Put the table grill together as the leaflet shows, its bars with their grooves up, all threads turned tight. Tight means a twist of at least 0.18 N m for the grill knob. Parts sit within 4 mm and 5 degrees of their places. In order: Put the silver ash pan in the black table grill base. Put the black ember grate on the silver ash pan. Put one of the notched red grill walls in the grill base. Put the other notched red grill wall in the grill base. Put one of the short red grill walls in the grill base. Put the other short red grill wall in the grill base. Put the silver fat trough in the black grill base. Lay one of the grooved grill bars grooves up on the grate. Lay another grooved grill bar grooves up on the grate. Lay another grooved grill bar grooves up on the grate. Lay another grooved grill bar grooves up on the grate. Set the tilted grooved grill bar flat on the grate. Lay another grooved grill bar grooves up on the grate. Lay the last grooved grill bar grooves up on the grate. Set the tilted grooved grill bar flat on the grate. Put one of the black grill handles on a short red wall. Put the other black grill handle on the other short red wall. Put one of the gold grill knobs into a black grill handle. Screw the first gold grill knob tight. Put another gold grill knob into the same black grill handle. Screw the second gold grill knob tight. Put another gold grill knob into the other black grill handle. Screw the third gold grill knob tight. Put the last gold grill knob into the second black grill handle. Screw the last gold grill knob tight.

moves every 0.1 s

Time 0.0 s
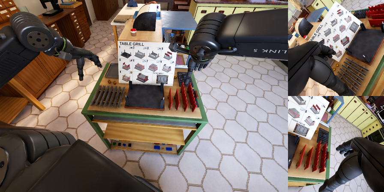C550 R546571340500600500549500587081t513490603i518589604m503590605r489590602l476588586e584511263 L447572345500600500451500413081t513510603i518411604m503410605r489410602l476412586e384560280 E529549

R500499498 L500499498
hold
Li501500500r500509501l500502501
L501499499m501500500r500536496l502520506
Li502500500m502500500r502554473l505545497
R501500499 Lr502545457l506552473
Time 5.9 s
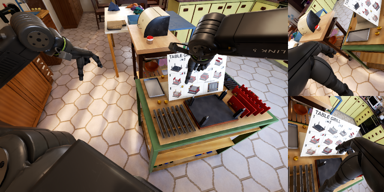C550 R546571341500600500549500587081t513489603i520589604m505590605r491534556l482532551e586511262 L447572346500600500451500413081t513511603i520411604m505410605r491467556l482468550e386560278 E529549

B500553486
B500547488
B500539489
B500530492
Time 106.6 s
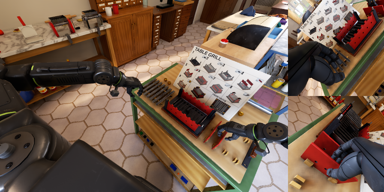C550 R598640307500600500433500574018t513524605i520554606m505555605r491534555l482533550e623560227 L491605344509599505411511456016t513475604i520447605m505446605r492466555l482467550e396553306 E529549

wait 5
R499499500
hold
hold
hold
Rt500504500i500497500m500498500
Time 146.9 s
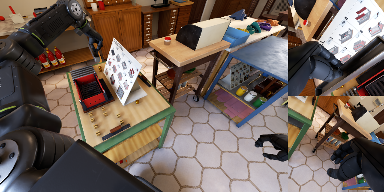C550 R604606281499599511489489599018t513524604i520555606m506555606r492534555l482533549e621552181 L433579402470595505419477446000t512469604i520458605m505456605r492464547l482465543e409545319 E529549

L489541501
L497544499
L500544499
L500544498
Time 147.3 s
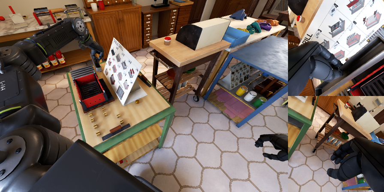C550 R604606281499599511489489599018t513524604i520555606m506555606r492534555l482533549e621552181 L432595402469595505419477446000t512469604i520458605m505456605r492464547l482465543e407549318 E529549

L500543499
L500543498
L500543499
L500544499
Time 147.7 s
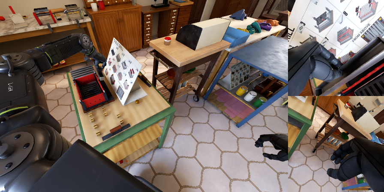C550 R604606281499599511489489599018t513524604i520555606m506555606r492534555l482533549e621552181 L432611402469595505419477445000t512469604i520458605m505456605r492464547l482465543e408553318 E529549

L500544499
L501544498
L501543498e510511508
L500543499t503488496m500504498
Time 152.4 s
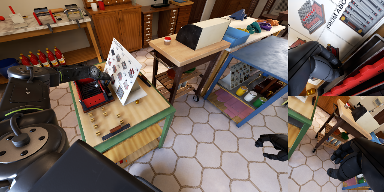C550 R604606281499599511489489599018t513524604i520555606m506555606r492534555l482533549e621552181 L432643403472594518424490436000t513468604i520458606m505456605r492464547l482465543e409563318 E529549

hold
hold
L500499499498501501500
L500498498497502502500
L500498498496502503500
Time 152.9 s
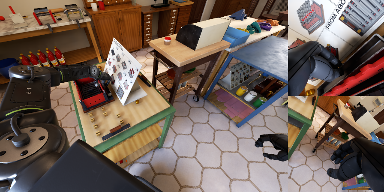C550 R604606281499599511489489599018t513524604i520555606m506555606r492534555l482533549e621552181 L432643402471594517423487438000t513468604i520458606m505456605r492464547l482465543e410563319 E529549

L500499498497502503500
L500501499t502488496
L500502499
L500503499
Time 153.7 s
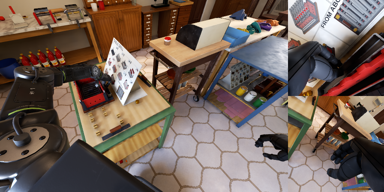C550 R604606281499599511489489599018t513524604i520555606m506555606r492534555l482533549e621552181 L432645402469594515422484439000t513468604i520458606m505456605r492464547l482465543e411564320 E529549

hold
L500501499
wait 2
Lt502491497i499502499m500503498
Lt501497499i500501500m500501499
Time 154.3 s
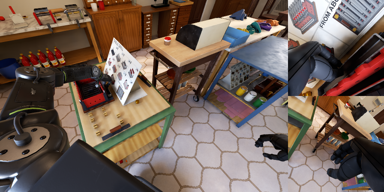C549 R604606281499599511489489599018t513524604i520555606m506555606r492534555l482533549e621552181 L432646402469594515422484440000t513469605i520458605m505456605r492464547l482465543e412565320 E529549

Lt500501500i500499500m500499500
Lt500501500i500498501m500499500
Lt500501500i500497501m500498500
Lt500501500i500496501m500497500
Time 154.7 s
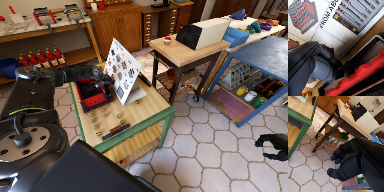C549 R604606281499599511489489599018t513524604i520555606m506555606r492534555l482533549e621552181 L432646402469594515422484440002t512471605i520458606m505455605r492464547l482465543e412565320 E529549

Lt500505499i500491500m500493500r500501501l500501501
Lt500506499i501486500r500502503
Lt500503500i500488498r500501505l500502504
Lt500499500i500492499m500498500r500501504
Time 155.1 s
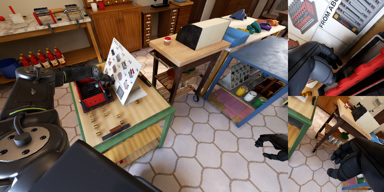C550 R604606281499599511489489599018t513524604i520555606m506555606r492534555l482533549e621552181 L432646402469594515422484440016t512476604i520447605m505449605r492466550l482466544e412565320 E529549

L500496499i499500500
L500482499i500502501r500500502l501500504
L501465498r500500502
L507450492500501499500
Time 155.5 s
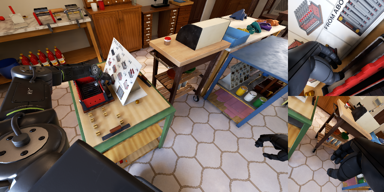C550 R604606281499599511489489599018t513524604i520555606m506555606r492534555l482533549e621552181 L432641402469594515422484440014t512474604i520447605m505448605r492466553l482467549e410563319 E529549

L514446484499501497500i500501500r500500502l500500501
L526455472498502495500
L536468462497503493500
L543477455496505492500
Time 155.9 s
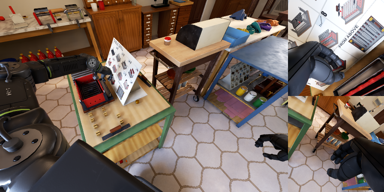C549 R604606281499599511489489599018t513524604i520555606m506555606r492534555l482533549e621552181 L440625395474596515420487441013t512474604i520448605m505448605r492466555l482467550e402556313 E529549

L545481453496505491500
L545482453496505491500
L545482453496505491500
L545482452496505490500
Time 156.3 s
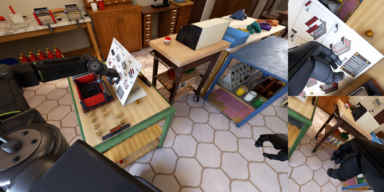C549 R604606281499599511489489599018t513524604i520555606m506555606r492534555l482533549e621552181 L456619379485598512416494447013t512474604i520448605m505448605r492466555l482467550e397555307 E529549

L545483452496505490500
L545483452496505490500
L545483452496505491500
L545483453496505491500
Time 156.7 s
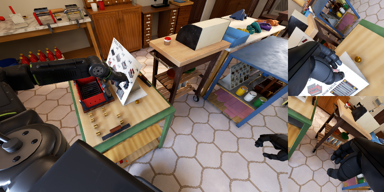C549 R604606281499599511489489599018t513524604i520555606m506555606r492534555l482533549e621552182 L473613362496599509413501452013t512474604i520448605m505448605r492466555l482467550e395554305 E529549

L545483453496504491500
L541485456496504491500
L536486462497504492500
L523491475
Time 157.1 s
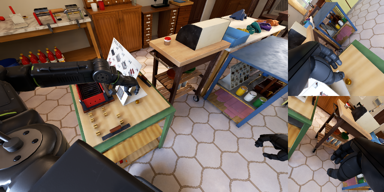C549 R604606281499599511489489599018t513524604i520555606m506555606r492534555l482533549e621552182 L488607347507600506411509456013t512474604i520448605m505448605r492466555l482467550e396554306 E529549

hold
L503499496499501499500
hold
hold
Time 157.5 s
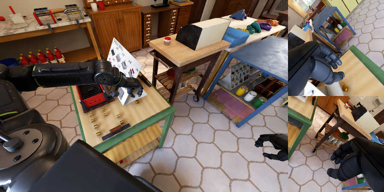C549 R604606281499599511489489599018t513524604i520555606m506555606r492534555l482533549e621552181 L491606344509600504410510457013t512474604i520448605m505448605r492466555l482467550e397554307 E529549

hold
B495504498
B486510495
B475517492
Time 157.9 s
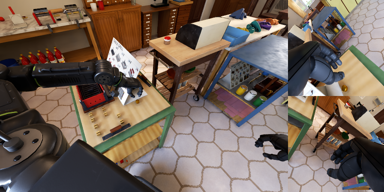C550 R604607281498599510489489599018t513524604i520555606m506555606r492534555l482533549e619551180 L490606344508600504410509457013t512474604i520448605m505448605r492466555l482467550e395554306 E529549

B466523489
B458529486
B451534484
B447537482
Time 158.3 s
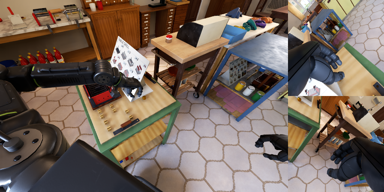C549 R604606281499599511489489599018t513524604i520555606m506555606r492534555l482533549e621552181 L490606344509600504410510457013t512474604i520448605m505448605r492466555l482467550e396554306 E529549

B446538482
B446538482
B447537482
B452534483
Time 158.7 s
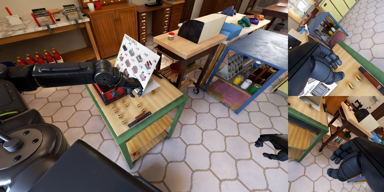C549 R604606281499599511489489599018t513524604i520555606m506555606r492534555l482533549e622552182 L491606345509600504410510457013t512474604i520448605m505448605r492466555l482467550e397554307 E529549

B458529486
B466524489
B475517492
B485510495
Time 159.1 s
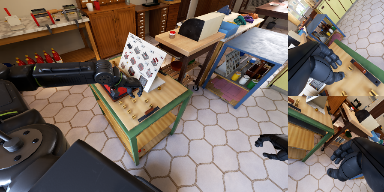C549 R605606282499599511489489599018t513524604i520555606m506555606r492534555l482533549e623552182 L491606345509599504410510457013t512474604i520448605m505448605r492466555l482467550e398554308 E530549

B494505498
B499509498
B500519495
B498531492
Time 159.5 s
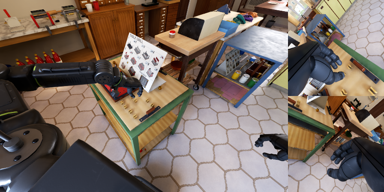C549 R604607282498599511489489599018t513524604i520555606m506555606r492534555l482533549e619552182 L490606345508600504410509457013t512474604i520448605m505448605r492466555l482467550e395554308 E529549

B497542489
B496551487
B496558485
B495562485
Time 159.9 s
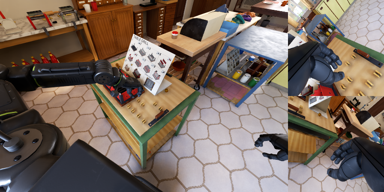C549 R604606281499599511489489599018t513524604i520555606m506555606r492534555l482533549e621552182 L490606345509600504410510457013t512474604i520448605m505448605r492466555l482467550e397554307 E529549

B495565484
B496565483
B496563484
B496559485
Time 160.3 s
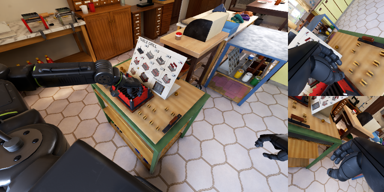C549 R604606281499599511489489599018t513524604i520555606m506555606r492534555l482533549e622552181 L491606344509599504410510457013t512474604i520448605m505448605r492466555l482467550e397554307 E529549

B496553487
B497545488
B497535491
B498524494
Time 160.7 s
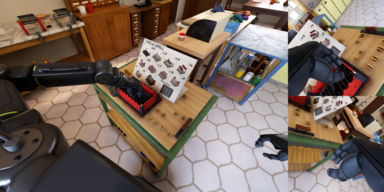C550 R605606281499599511489489599018t513524604i520555606m506555606r492534555l482533549e622552181 L491606344509599504410510457013t512474604i520448605m505448605r492466555l482467550e398554306 E530549

B499512497
B500507498
B501513496
B503525493
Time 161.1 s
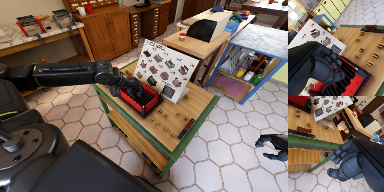C549 R604607281498599511489489599018t513524604i520555606m506555606r492534555l482533549e620552182 L490606345509600505410510457013t512474604i520448605m505448605r492466555l482467550e395554308 E529549

B504538489
B505548487
B506556484
B507561483
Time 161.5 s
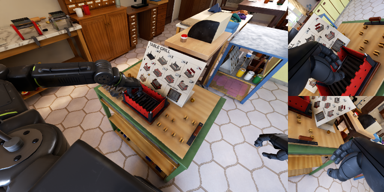C549 R604606281499599511489489599018t513524604i520555606m506555606r492534555l482533549e622551182 L490606345509600504410510457013t512474604i520448605m505448605r492466555l482467550e397554307 E529549

B507563482
B507562482
B507559483
B506553485
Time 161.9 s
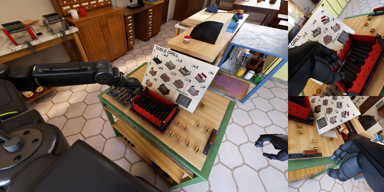C550 R604606281499599511489489599018t513524604i520555606m506555606r492534555l482533549e622552181 L491606344509600504410510457013t512474604i520448605m505448605r492466555l482467550e397554307 E529549

B505545488
B503534491
B502522494
B501510497
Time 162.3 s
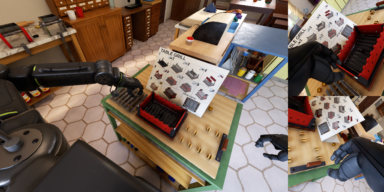C550 R605606281499599511489489599018t513524604i520555606m506555606r492534555l482533549e623552180 L491606344509599504410510457013t512474604i520448605m505448605r492466555l482467550e398554306 E530549

B502509497
B504518493
B508532488
B511544484
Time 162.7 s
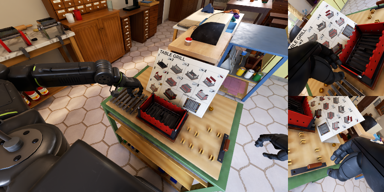C549 R603607282498599511489489599018t513524604i520555606m506555606r492534555l482533549e619552184 L490606345508600505410510457013t512474604i520448605m505448605r492466555l482467550e394554309 E529549

B513553482
B515558480
B516560478
B515559478
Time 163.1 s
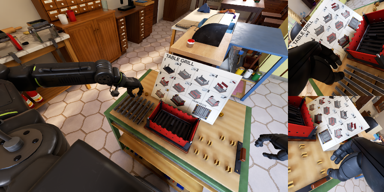C549 R604606281499599511489489599018t513524604i520555606m506555606r492534555l482533549e622551182 L491606345509599504410510457013t512474604i520448605m505448605r492466555l482467550e397554307 E529549

B513554480
B511546484
B509535488
B506523492
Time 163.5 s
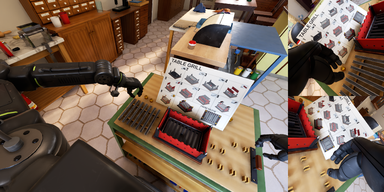C550 R605606281499599510489489599018t513524604i520555606m506555606r492534555l482533549e623552180 L491606344509599504410510457013t512474604i520448605m505448605r492466555l482467550e398554306 E530549

hold
hold
hold
hold
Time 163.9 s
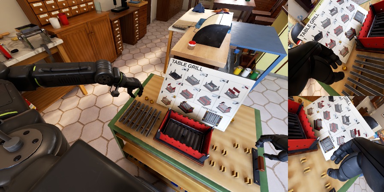C549 R604607281499599511489489599018t513524604i520555606m506555606r492534555l482533549e621552181 L491606344509600504410510457013t512474604i520448605m505448605r492466555l482467550e396554307 E529549

hold
hold
hold
hold
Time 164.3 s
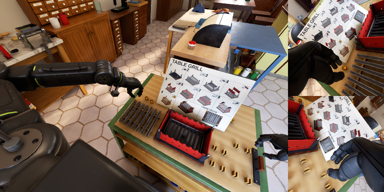C550 R604606281499599511489489599018t513524604i520555606m506555606r492534555l482533549e622551181 L491606344509600504410510457013t512474604i520448605m505448605r492466555l482467550e397554307 E529549

L501500498500501500500t500501500i500499500m500499500
L506508496500506501500t500503500i500497500m500497500
L511517493500513501500
L516525490500519502500
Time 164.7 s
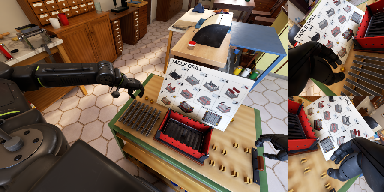C549 R604606281499599511489489599018t513524604i520555606m506555606r492534555l482533549e621552182 L492609344508600504408509463018t512476604i520446605m505446605r492466555l482467550e398555309 E529549

L519529489500522502500
L521530488500523502500
L521530487500523502500
L521530487501523502500
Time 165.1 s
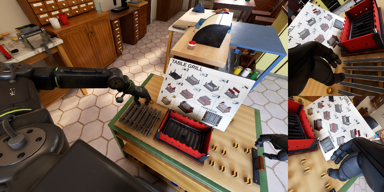C549 R604606281499599511489489599018t513524604i520555606m506555606r492534555l482533549e621552181 L500619340506600501401506490019t512477604i520445605m505445605r492466555l482467550e405559316 E529549

L520531487501523503500
L521531487501523502500
L521531487500524502500
L521530488500524502500
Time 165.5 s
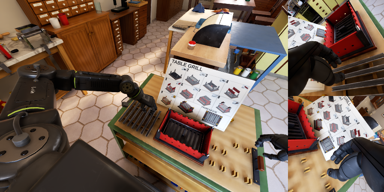C549 R604606281499599511489489599018t513524604i520555606m506555606r492534555l482533549e621552181 L507631335503600501402503518019t512477604i520445605m505445605r492466555l482467550e415565323 E529549

L520530488500523503500e537516517
L519528488501522502500
L517525490501519502500
L511516493500512501500
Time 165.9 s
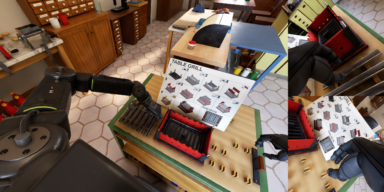C550 R604606281499599511489489599018t513524604i520555606m506555606r492534555l482533549e621552181 L514641332501600500410500544019t512477604i520445605m505445605r492466555l482467550e427571328 E529549

L505507496
hold
hold
hold
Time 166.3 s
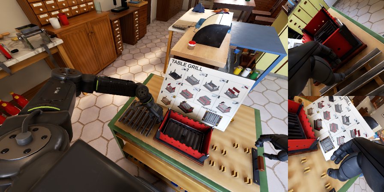C549 R604606281499599511489489599018t513524604i520555606m506555606r492534555l482533549e621552181 L515643331500600500412500548019t512477604i520445605m505445605r492466555l482467550e430572328 E529549

hold
hold
L498500500
L498500501
hold
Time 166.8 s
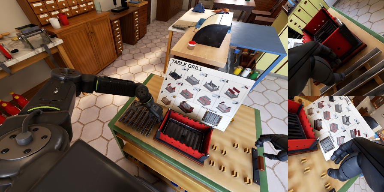C549 R604606281499599511489489599018t513524604i520555606m506555606r492534555l482533549e621552181 L515643331500600500412500548019t512477604i520445605m505445605r492466555l482467550e429572328 E529549

L499500500
hold
hold
L499505500501501500500
L500510500
